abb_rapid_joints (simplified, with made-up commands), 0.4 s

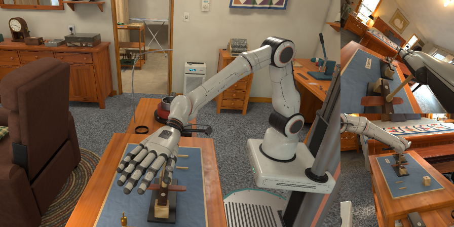R joints -26 19 103 76 43 -121, 590 458 961, 17 42 -89, 31 84 45, 42, tips 79 148 106, 38 204 137, 6 218 145, -25 205 139, -57 174 121. Torso joints 404. Camera 497 995 1508, 9 -88 -47, -99 -11 2
MoveAbsJ [-26.5,18.7,103.1,76.2,43.5,-120.8], v10, fine, tool0;
g_MoveTo 41.5;
Set_thumb [78.8,147.8,105.6];
Set_index [37.9,203.5,137.5];
Set_middle [6.1,217.7,144.8];
Set_ring [-25.5,205.4,138.7];
Set_little [-56.5,173.9,120.8];
Set_torso [404.0];

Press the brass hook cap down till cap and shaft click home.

MoveAbsJ [-26.2,18.4,103.4,77.1,44.7,-121.8], v10, fine, tool0;
g_MoveTo 41.0;
Set_thumb [78.7,147.9,105.3];
Set_index [37.7,203.2,137.7];
Set_middle [6.2,217.9,144.8];
Set_ring [-25.5,204.9,138.9];
Set_little [-56.6,174.0,120.7];
